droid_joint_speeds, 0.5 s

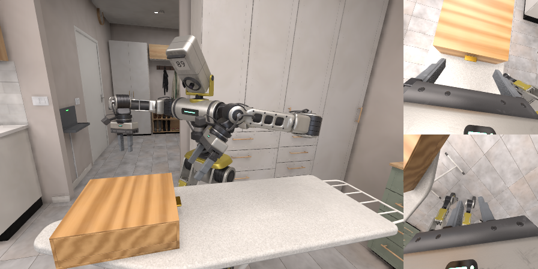R joints 93 40 -83 112 94 -93 50, 403 -117 1024, 5 7 -100, 38 -92 -4, 35. L joints 83 93 -71 131 97 -64 1, 385 285 1055, 45 -35 -82, -61 -79 0, 110. Torso joints 421. Base. Camera 789 643 1310, -74 -62 -26, -64 77 2

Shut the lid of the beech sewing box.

done
